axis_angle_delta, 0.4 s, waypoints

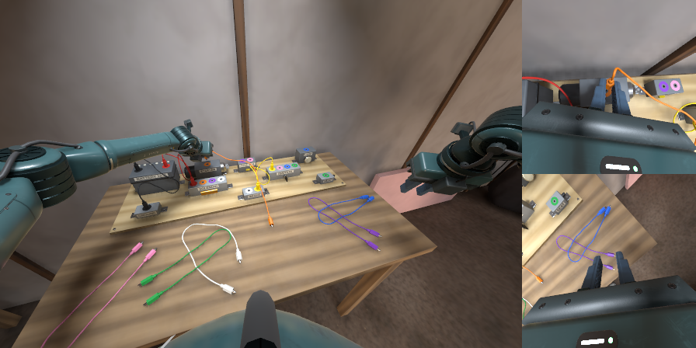R 436 -384 214, 41 -11 -91, -26 -97 0, 26. L 741 235 124, 70 0 -71, -1 -100 0, 12. Base. Head 0 38. Camera 116 0 513, 79 0 -62, 0 -100 0

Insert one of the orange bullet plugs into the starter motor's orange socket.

right position: 0.0 0.0 0.0
left position: 0.0 0.2 -0.8; rotation: -0.87 0.40 0.29 0.1; gripper: 0.0
